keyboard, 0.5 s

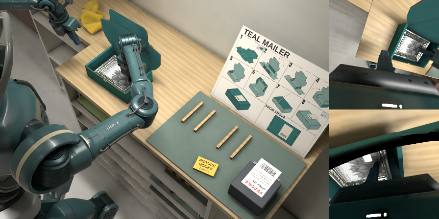R -137 1087 919, 1 100 -1, 76 -1 -65, 30. L -361 985 1041, 26 96 5, 83 -20 -51, 0. Base. Camera 1124, -1 81 58, 100 1 0

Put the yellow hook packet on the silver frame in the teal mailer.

R> a3 r62 s4 e2
